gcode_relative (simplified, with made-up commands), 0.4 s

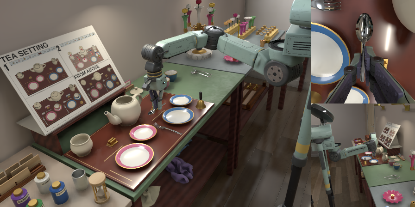R 688 229 56, 0 0 -100, 100 -5 0, 5. Base. Camera 120 1090 643, 49 -72 -49, -85 -51 -9

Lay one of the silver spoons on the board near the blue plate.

G91 G1 X0.5 Y-1.2 Z-20.7 A0.0 B0.0 C0.0 S0.0
